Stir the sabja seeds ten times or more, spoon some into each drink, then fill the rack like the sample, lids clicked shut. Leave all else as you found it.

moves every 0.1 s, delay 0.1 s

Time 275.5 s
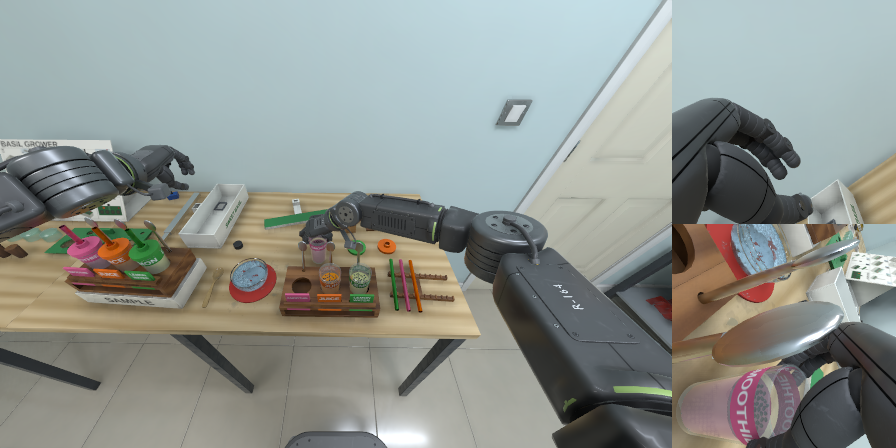C543 R486628368500593537400500499050t513508605i520571605m505571605r492534552l483533547e566569309 L420565353500586552501552414020t512477605i520444605m505444605r492466556l482467550e374548251 E500543

hold
Rr500500498l500500498
hold
R501493498
R501483498t502515498i499493499r500501498l500501498e502489501
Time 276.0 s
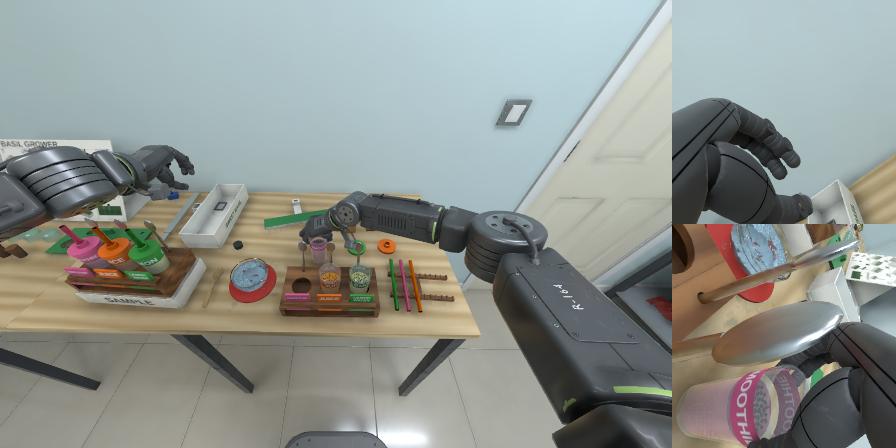C543 R486628368500593537400500499050t512508605i521571605m505571605r492534550l482533545e566569309 L420565353500586552501552414020t512477605i520444605m505444605r492466556l482467550e374548251 E500543

R501469496e506480501
R501458493e507474502
R501449489e510470501
R501444486500501500500t500514499i499492500r500501499l500501499e511467500 L501499498
R501441485e511467498
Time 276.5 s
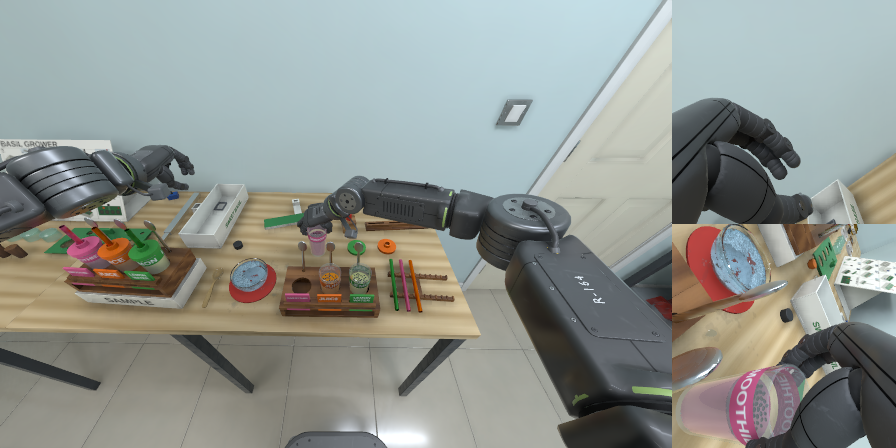C543 R486612365500593537400500500050t513508604i520571605m505571605r492535548l482534543e570558309 L420565353500586552501552414020t512477605i520444605m505444605r492466556l482467550e374548251 E500543

R501439484e510468497
R501440484e508467496
R501440483500501500500
R500440483
R500440483
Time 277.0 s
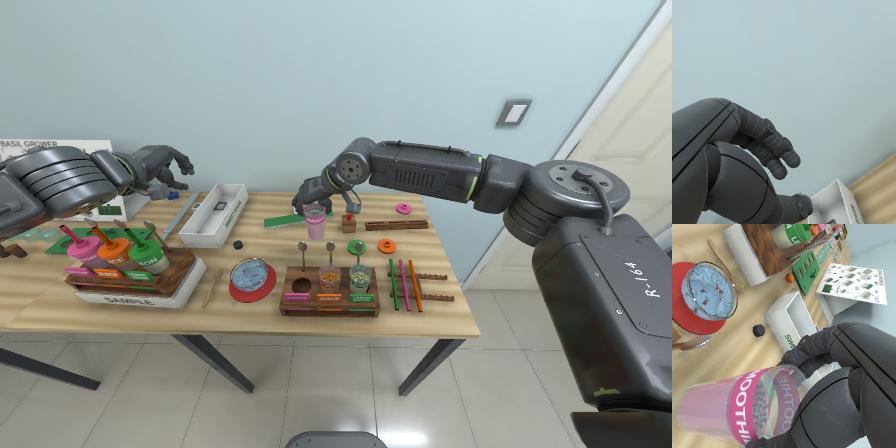C543 R486591360500593538400500501050t513508604i520571605m505571605r492536547l482535542e573547308 L420565353500586552501552414020t512477605i520444605m505444605r492466556l482467550e374548251 E500543

R501440484
R501440484e501471493
R501440484500501500500e500470492
R501440483e498470492
R500441481500502500500e497470491
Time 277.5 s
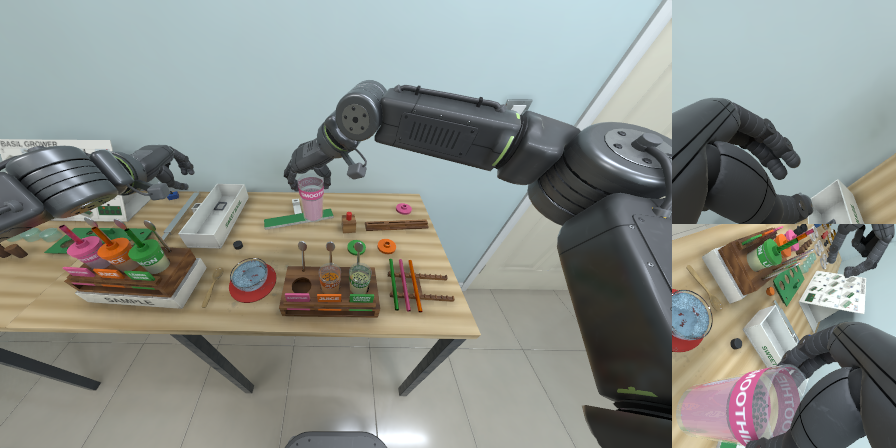C543 R486567354501593538400500502050t513508604i520571605m505571605r492536547l482535542e575535305 L420565353500586552501552414020t512477605i520444605m505444605r492466556l482467550e374548251 E500543

R499442478499502500500e496470490
R497447471499504500500
R494454463500506500500
R491464454500509500500t499515498m500494499r499501500
R488475447500511500500e498468482
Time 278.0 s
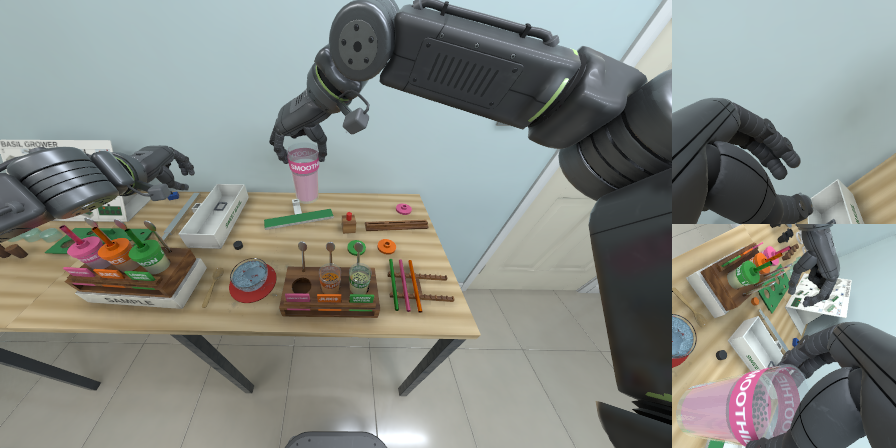C543 R485547344503593537400500507050t513508604i520571605m505571605r492536547l482535542e574523301 L420565353500586552501552414020t512477605i520444605m505444605r492466556l482467550e374548251 E500543

R486488443500513500500e496469482
R484501443500514500500e493470482
R485515449500513501500e490477487
R487532461500512501500e488486493
R491544477500509501500e489497501
